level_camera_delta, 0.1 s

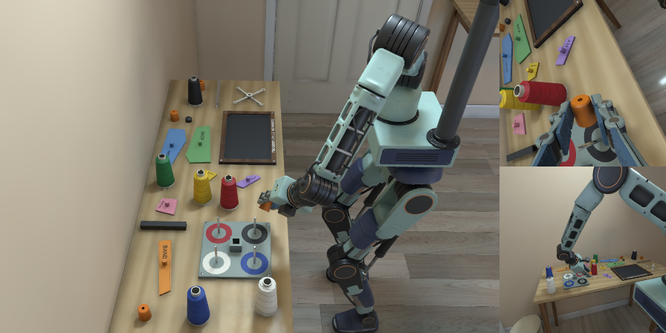R 62 957 904, -34 75 57, 88 47 -10, 29. Base. Camera 1057, 1 67 74, 100 -1 0

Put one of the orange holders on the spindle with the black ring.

R496495495514488498471
